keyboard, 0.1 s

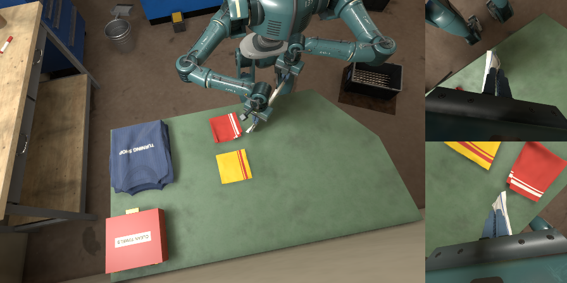R 123 872 458, 0 100 -1, -81 1 59, 2. L 278 872 678, 1 100 -1, 81 -1 -59, 5. Base. Camera 1843, -7 92 38, 100 8 0

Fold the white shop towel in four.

R> d5 f7 s4 i1 j1 x2 L> d5 f7 s4 j1
